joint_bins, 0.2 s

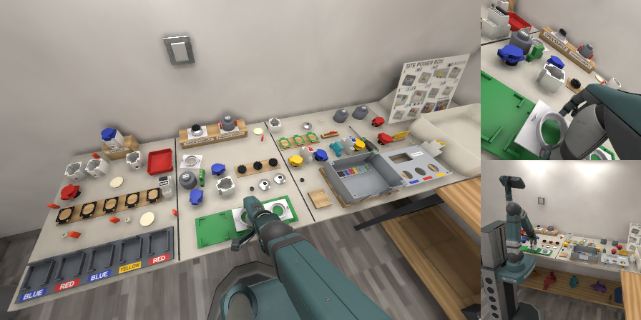R joints -93 -1 143 1 11, 21 396 55, -11 1 -99, 11 99 0, 36, tips 15 11 124, 15 81 125, 6 45 62. Torso joints 492. Base. Head 76 55. Camera -43 243 633, 14 56 -82, 97 -24 0

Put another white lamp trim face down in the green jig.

128 133 130 122 128 57 128 128 128 128 128 128 128 128 128 128 128 128 128 128 128
